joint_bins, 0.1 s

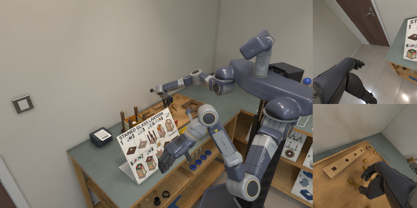R joints 81 79 -109 51 58 -83 117, 288 -711 66, -1 0 -100, -73 -69 0, 20, tips 15 29 124, 23 64 126, 6 65 125, -10 40 66, -21 39 59. L joints 28 69 -32 98 36 -115 25, 535 209 362, 0 0 -100, -100 0 0, 96, tips 15 12 123, 21 -106 124, 4 -106 125, -13 -107 122, -28 -104 102. Torso joints 578. Base. Camera 733 759 963, -20 -84 -49, -96 26 -4

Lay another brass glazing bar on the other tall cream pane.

127 126 128 126 127 129 128 54 128 128 128 128 128 128 128 128 128 128 128 128 128 128 128 128 128 128 128 128 128 128 255 128 128 128 128 128 128 128 128 128 128 128 128 128 128 128 128 128 128 128
